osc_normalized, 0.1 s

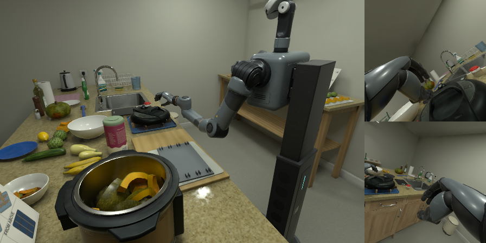R 555 -365 321, 28 46 -84, 85 30 44, 27, tips 17 25 124, 25 68 125, 6 68 125, -13 40 67. L 718 242 182, 77 22 -60, -58 -17 -80, 29, tips 17 -24 124, 26 -69 124, 6 -70 125, -15 -70 121. Base. Camera -422 993 598, 71 -59 -39, -64 -76 -2

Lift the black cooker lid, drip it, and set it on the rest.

[0.000, 0.000, 0.000, 0.000, 0.000, 0.000, 0.44, 0.000, 0.000, 0.000, 0.000, 0.000, 0.000, 0.000, 0.000, 0.000, 0.000, 0.000, 0.000, -0.077, -0.019, 0.097, -0.004, 0.046, 0.005, 0.38, 0.000, 0.000, 0.000, 0.000, 0.000, 0.000, 0.000, 0.000, 0.000, 0.000, 0.000, 0.000, 0.000, 0.000, 0.000]
